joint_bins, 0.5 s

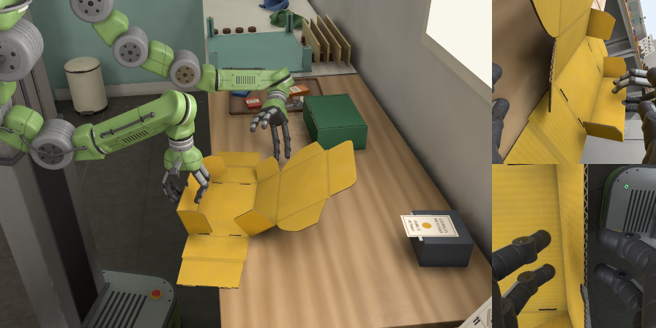R joints -16 -36 77 70 125 142 -44, 407 -104 925, 1 0 -100, -100 -8 -1, 39, tips 18 -28 146, 18 28 146, -18 27 146, -18 -27 147. L joints 20 29 19 36 115 -132 100, 588 147 952, 3 -93 -36, -42 -34 84, 126, tips 19 72 146, 18 -72 147, -18 -72 147, -18 73 147. Torso joints 758. Base. Camera 790 -1115 1711, -18 82 -55, 98 19 -3

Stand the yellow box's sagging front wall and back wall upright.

131 145 154 96 110 151 106 109 128 121 128 128 136 128 128 136 128 128 120 128 124 131 123 126 124 136 121 255 128 128 128 128 128 128 128 128 128 128 128 128 128 128 128 128
